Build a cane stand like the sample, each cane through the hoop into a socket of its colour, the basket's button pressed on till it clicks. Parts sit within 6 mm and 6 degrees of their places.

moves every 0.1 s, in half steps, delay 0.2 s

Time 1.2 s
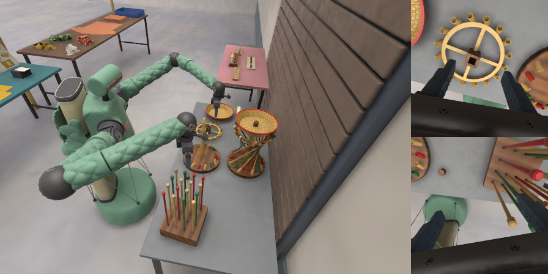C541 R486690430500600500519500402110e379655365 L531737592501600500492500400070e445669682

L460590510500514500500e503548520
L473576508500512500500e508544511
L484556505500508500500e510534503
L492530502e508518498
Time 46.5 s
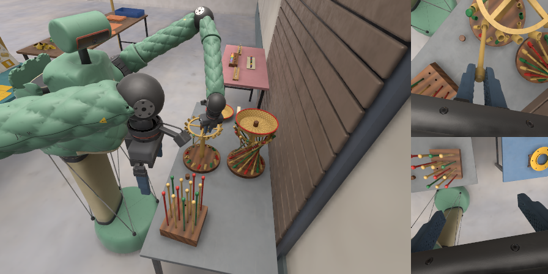C541 R471607338500600500492500400110e351571304 L511684472487597522593504536014e497567568

L480558541e513532509
L484540530
L490520518
hold
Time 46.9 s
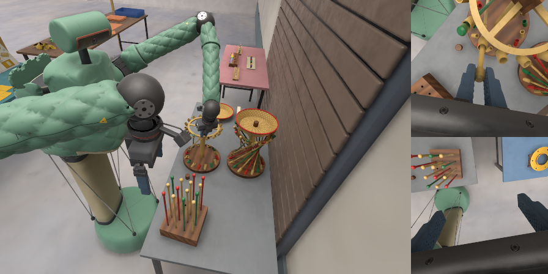C541 R471607338500600500492500400110e350571304 L507699482487597522593504536014e499573574

L497498501
hold
hold
hold
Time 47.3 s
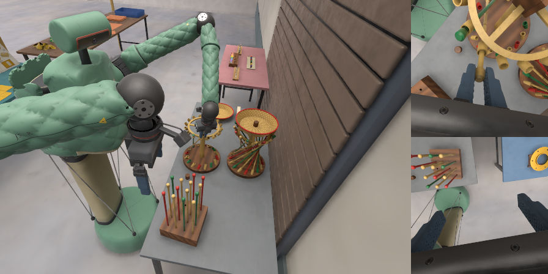C541 R471607338500600500492500400110e350572304 L506700483487597522593504536014e500575574

hold
L499496502
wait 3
L494506506
L493514512
L490520518
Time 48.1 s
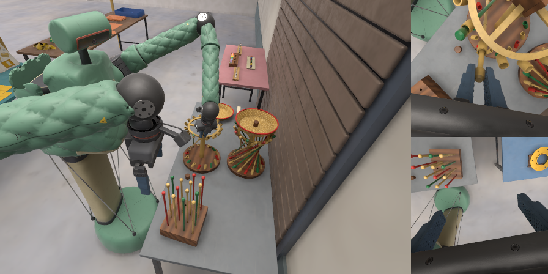C541 R471607338500600500492500400110e351571304 L506700483487597522593504536014e500575574

L491522520e514536512
L492522519e516546520
L491518516500500500514e514544517
Le509528505
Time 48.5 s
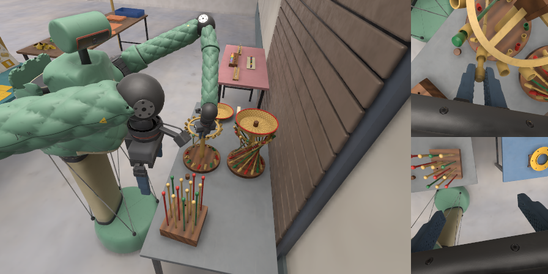C541 R471607338500600500492500400110e351571304 L505705485487597522593504536014e501578577

L496500503
hold
L498494499
L502478488
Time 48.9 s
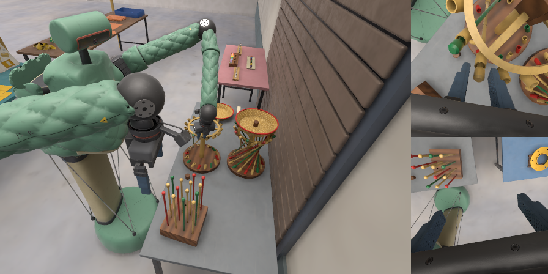C541 R471607338500600500492500400110e350572304 L504707487487597522593504536028e502583580

L507458470496498498500
L505450441492494493500
L499452418487490491500
L494454401484486487500e507482440
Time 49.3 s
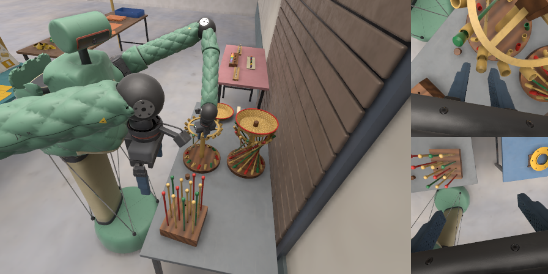C541 R471607338500600500492500400110e350572304 L505704485487597522593504536028e502581578

L493456399483484486500e506478439
L494458397481484485500e505482437
L496464398480484487500e505488437
L498468399480484487500
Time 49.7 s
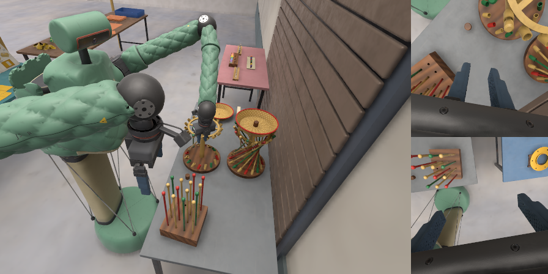C541 R471607338500600500492500400110e350571304 L505693463495599510589500545028e502576568

L501468394479484484500
L504474395479484484500
L505476389479484484500e501492414
L509480391479484484500e498492410
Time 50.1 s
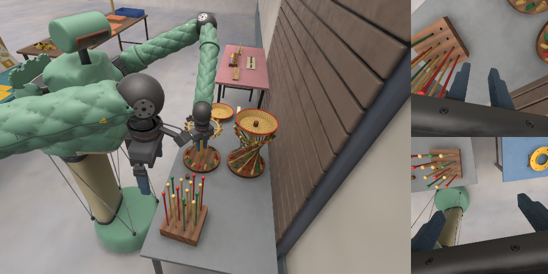C541 R471607338500600500492500400110e351571304 L504687443503600497584499554028e501571555

L509486396481484485500e498498412
L510500405482484488500e500508416
L509516425483488489500
L506526455489492492500
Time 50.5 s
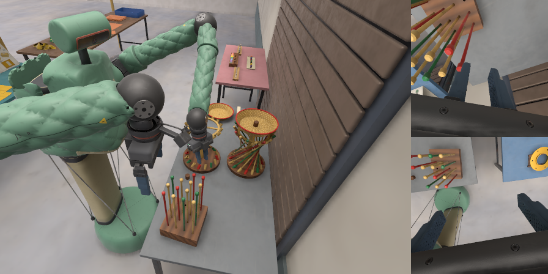C541 R471607338500600500492500400110e351571304 L506683416517597483576499565028e500568537

L502530483
L501518498
hold
hold
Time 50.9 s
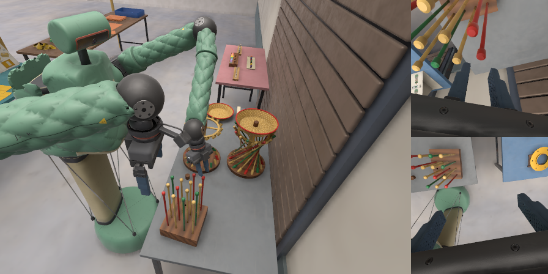C541 R471607338500600500492500400110e351571304 L508688405523594476571500570028e500570527

L496498503
hold
hold
L498520504
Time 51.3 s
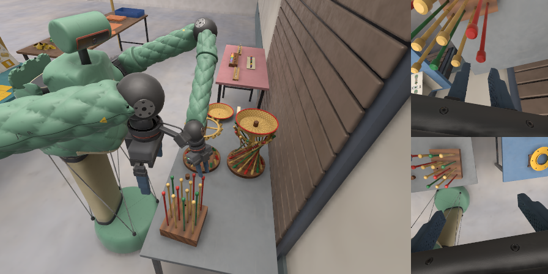C541 R471607338500600500492500400110e351571304 L508689405523594476571500570028e500571526

L498542504
L498546504
L499534502e508524477
L496518503e504516480
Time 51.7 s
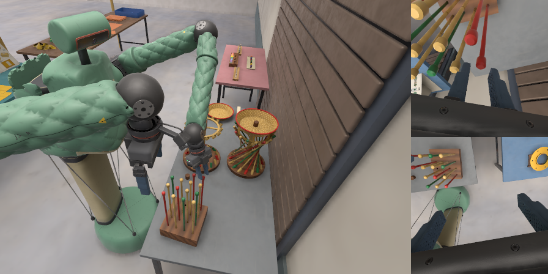C541 R471607338500600500492500400110e351571304 L508694405523594476572500570028e501574525

Le504512488
hold
L498496504498500499479
hold
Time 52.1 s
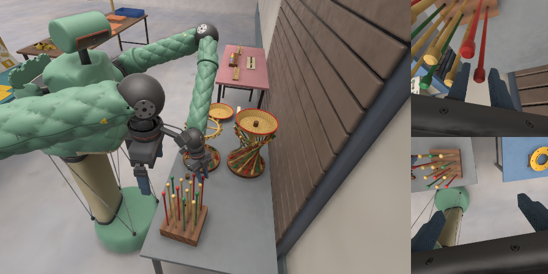C541 R471607338500600500492500400110e351571304 L508699405523594476572500570028e502575523

hold
hold
L497494501
L497470501
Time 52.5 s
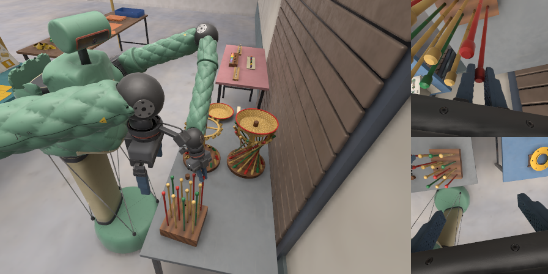C541 R471607338500600500492500400110e351571304 L508699405523594476572500570015e502575523

L496438503
L498412504
L502400505502500501500e486466522
L516398513505500503500
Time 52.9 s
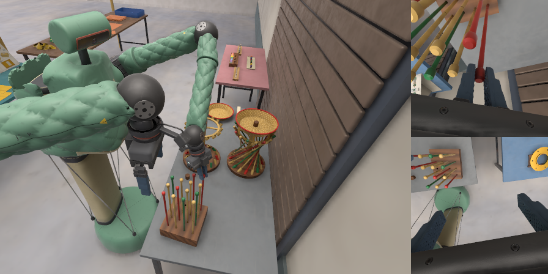C541 R471607338500600500492500400110e351571304 L508693405524594476571500570015e501572525

L534404525506500506500
L550416534508498511500
L562418541509498512500
L567420545512500511500
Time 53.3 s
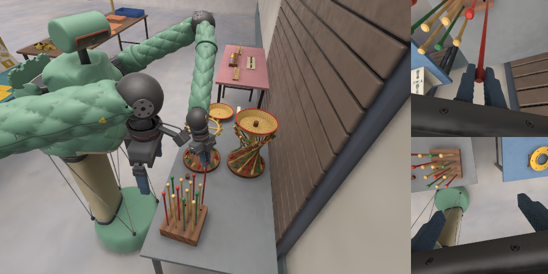C541 R471607338500600500492500400110e351571304 L511672407522595479572500570015e498565534

L565422549514500512500
L563422552515498515500
L561424556515498515500
L561428563516500516500e503506504
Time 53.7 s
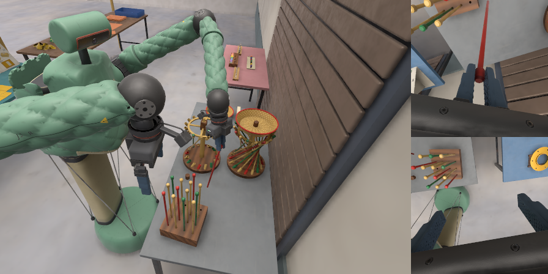C541 R471607338500600500492500400110e351571304 L526656416513598487571500570015e499565544

L560434566516500516500e502504496
L561436572517498518500
L558442577519498519500
L552450580521498520500
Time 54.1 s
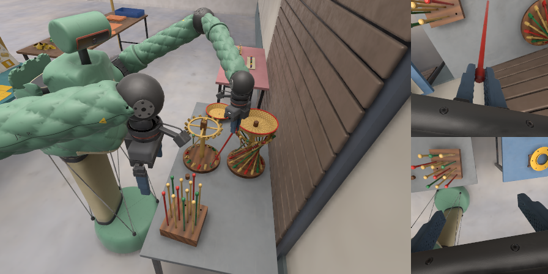C541 R471607338500600500492500400110e350571304 L540640428501600499571501571015e498565549

L544460578520500518500
L529482568515500515500
L513506555512500511500
L499524540e510518494
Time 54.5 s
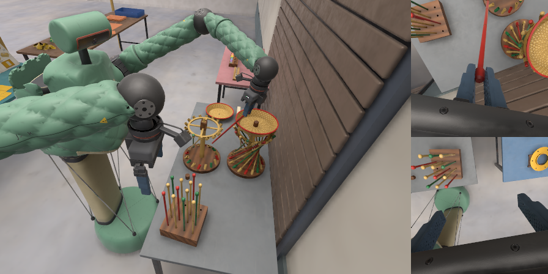C541 R471607338500600500492500400110e350571304 L552630444486598513570501572015e499566550

L490528522
L490518510
hold
hold
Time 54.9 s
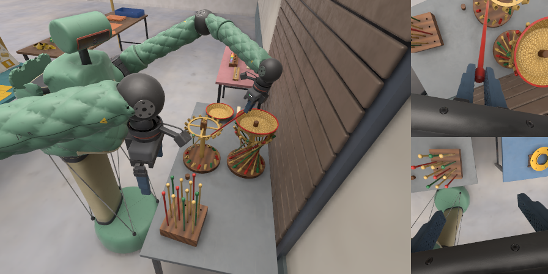C541 R471607338500600500492500400110e350571304 L553634453481596518570500572015e499567553

hold
L491506509500498500500
L483518514497498501500
L479528518
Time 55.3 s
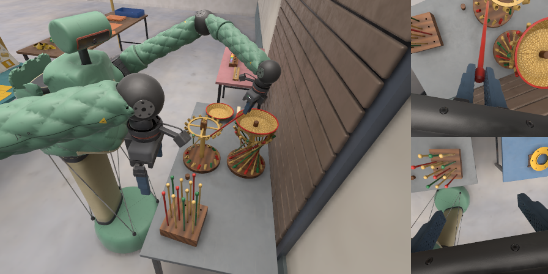C541 R471607338500600500492500400110e350571304 L553635453481597518570500572015e500568553

L476536523
L468552530
L462568536
L456580540e510528528
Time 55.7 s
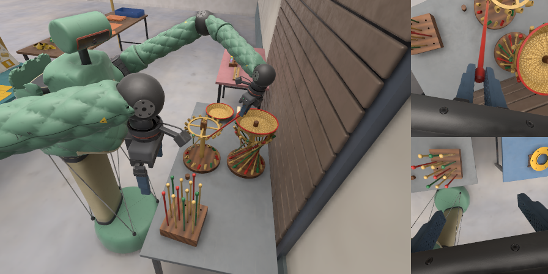C541 R471607338500600500492500400110e350571304 L549642456481597517569501572015e500570559

L457580542e508526527
L454582543
L454582543
L454582543
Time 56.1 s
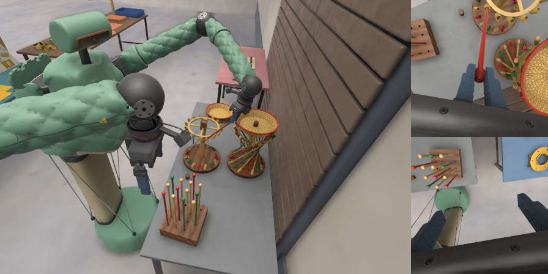C541 R471607338500600500492500400110e350571304 L541658464481597517569501572015e501573568

L456582544
L453584545e509534521
L454580543
L455580541
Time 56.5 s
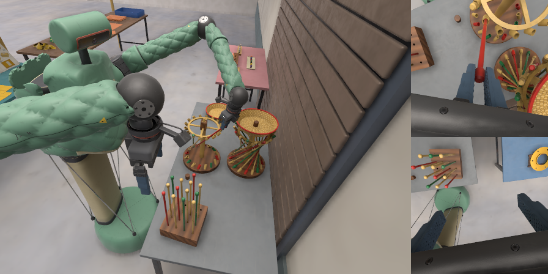C541 R471607338500600500492500400110e350572304 L532677473481597517569501572015e502580577

L459574537
L468558530
L476540523
L485520515
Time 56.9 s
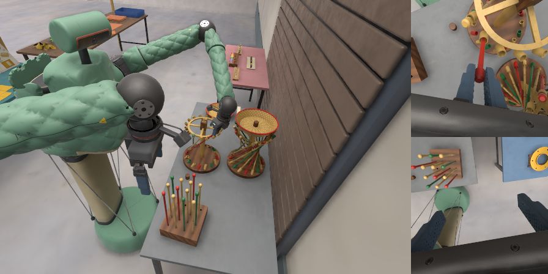C541 R471607338500600500492500400110e350572304 L522695482481597517569501572015e502587583

hold
hold
hold
L493512510e506506489
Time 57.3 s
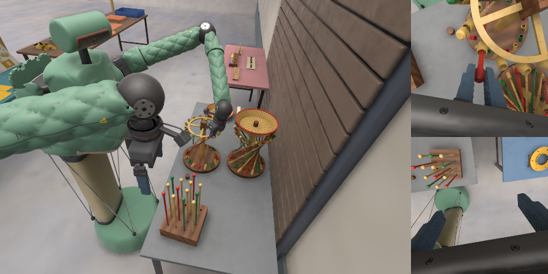C541 R471607338500600500492500400110e350572304 L519700485481597517569501572015e503589585

L485526515501500498500e506510494
L482530517e507518495
L483526518500500500513
L489514512
